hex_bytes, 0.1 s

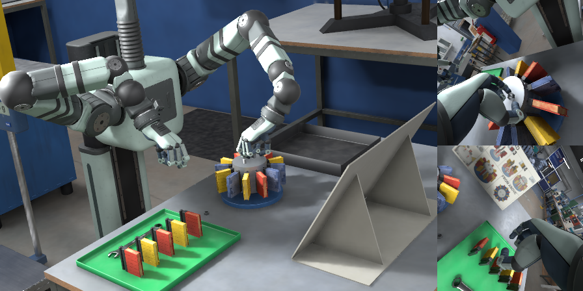R -163 603 1398, 2 100 0, 77 -2 -64, 13, tips 14 21 90, 14 58 91, 5 36 62, -8 34 55. L 35 681 1598, 0 100 0, 97 0 23, 13, tips 15 -22 90, 14 -57 92, 6 -37 62, -8 -34 55. Base. Camera 784, -3 37 93, 100 9 0

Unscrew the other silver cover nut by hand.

800800800800800800D4D8008008008008008008008008008008008007FB7FC8047F87E9ADFD6C800800800800800800800800800800800800800800800
